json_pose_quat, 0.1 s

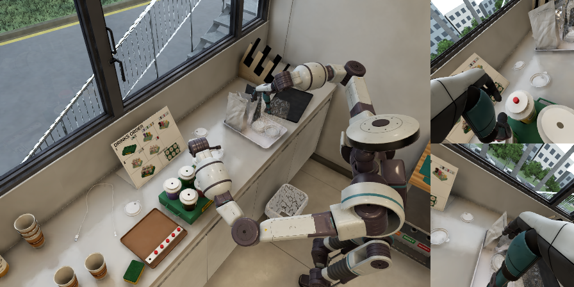R 583 -471 340, 0 0 -100, 77 -64 0, 116, tips 21 -10 153, 30 126 155, 6 126 155. L 851 -98 206, 3 -5 -100, -57 82 -6, 16, tips 24 -32 133, 26 -84 135, 9 -54 93. Base. Camera 431 1090 1579, 18 -68 -71, -96 -27 1
{"right": {"position": [0.583, -0.471, 0.340], "rotation": [0.001, 0.904, 0.427, -0.002], "gripper": 0.116, "thumb": [0.021, -0.010, 0.153], "index": [0.030, 0.126, 0.155], "middle": [0.006, 0.126, 0.155]}, "left": {"position": [0.851, -0.098, 0.206], "rotation": [0.008, -0.299, 0.954, -0.028], "gripper": 0.016, "thumb": [0.024, -0.032, 0.133], "index": [0.026, -0.084, 0.135], "middle": [0.009, -0.054, 0.093]}, "base": [0.000, 0.000, 0.000]}

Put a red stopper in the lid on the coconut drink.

{"right": {"position": [0.583, -0.470, 0.339], "rotation": [0.002, 0.904, 0.427, -0.003], "middle": [0.005, 0.127, 0.154]}, "left": {"position": [0.857, -0.044, 0.202], "rotation": [0.005, -0.299, 0.954, -0.028], "thumb": [0.024, -0.033, 0.133]}}
